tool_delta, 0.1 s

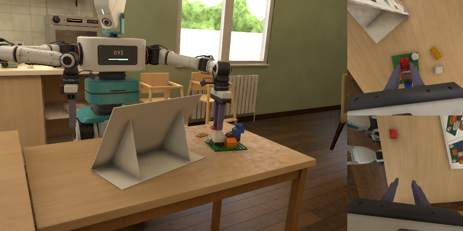R -406 363 1196, 0 100 0, 27 0 -96, 46. L 218 382 1295, 0 100 0, -26 0 97, 31. Base. Camera 482, 1 26 97, 100 -4 0

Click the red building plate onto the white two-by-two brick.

R500500500 L500500509500500500469 B500500500
